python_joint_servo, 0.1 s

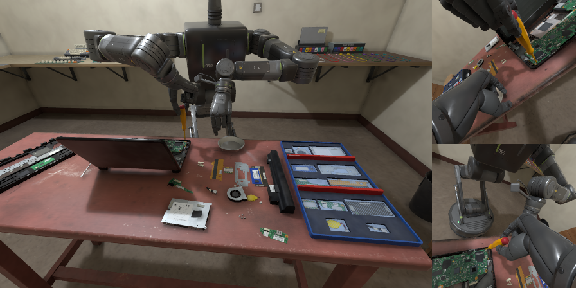R joints 108 42 -97 84 134 -94 -87, 460 -184 141, -9 -5 -99, -67 75 2, 8, tips 15 29 125, 15 60 126, 7 45 63, -10 43 56, -22 41 51. L joints 88 15 -90 113 41 -84 80, 450 -63 43, 0 0 -100, -94 33 0, 9, tips 15 -30 125, 15 -64 126, 6 -43 75, -10 -40 66, -21 -39 60. Torso joints 174. Base. Camera 1098 -164 399, -83 12 -54, 16 99 -2
right.servo_j([1.883, 0.726, -1.691, 1.460, 2.338, -1.638, -1.522])
right.gripper.move(0.008)
right.move_thumb(0.015, 0.029, 0.125)
right.move_index(0.015, 0.060, 0.126)
right.move_middle(0.007, 0.045, 0.063)
right.move_ring(-0.010, 0.043, 0.056)
right.move_little(-0.022, 0.041, 0.051)
left.servo_j([1.537, 0.266, -1.579, 1.970, 0.724, -1.460, 1.393])
left.gripper.move(0.009)
left.move_thumb(0.015, -0.030, 0.125)
left.move_index(0.015, -0.064, 0.126)
left.move_middle(0.006, -0.043, 0.075)
left.move_ring(-0.010, -0.040, 0.066)
left.move_little(-0.021, -0.039, 0.060)
torso.move(0.174)
base.move(0.000, 0.000, 0.000)

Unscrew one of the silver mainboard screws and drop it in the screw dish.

right.servo_j([1.884, 0.585, -1.698, 1.388, 2.268, -1.883, -1.883])
right.gripper.move(0.000)
right.move_thumb(0.016, 0.039, 0.122)
right.move_index(0.017, 0.050, 0.123)
left.servo_j([1.538, 0.266, -1.579, 1.970, 0.725, -1.461, 1.393])
left.move_thumb(0.015, -0.029, 0.124)
left.move_middle(0.006, -0.044, 0.074)
left.move_ring(-0.010, -0.039, 0.066)
left.move_little(-0.021, -0.039, 0.059)
